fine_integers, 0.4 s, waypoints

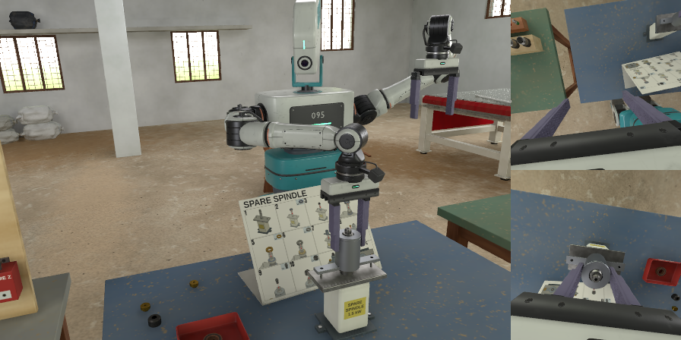R 588 -151 232, 0 0 -100, -2 -100 0, 60. L 342 300 477, 0 0 -100, 0 -100 0, 128. Base. Camera 1348 -641 689, -91 31 -29, 33 94 -4
58796,-15065,23242,31397,-301,-17,5965,34188,30012,47744,31414,-5,1,12800,0,0,0

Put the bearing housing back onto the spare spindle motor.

58684,-15073,21333,31401,-302,-17,4959,34186,30035,47727,31414,-5,3,12800,-22,-1,1
